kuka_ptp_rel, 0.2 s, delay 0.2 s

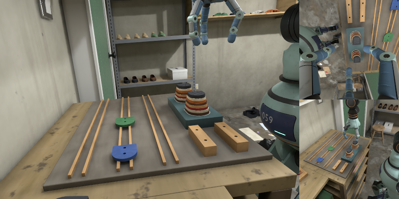R joints -7 -11 125 0 57 43, 303 41 231, 1 1 -100, 82 -58 0, 80, tips 0 -48 147, 42 24 147, -41 24 147. Torso joints 274. Base. Camera 525 537 229, -10 -96 -28, -99 12 -7

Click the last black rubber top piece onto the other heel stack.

GRIP(80.6)
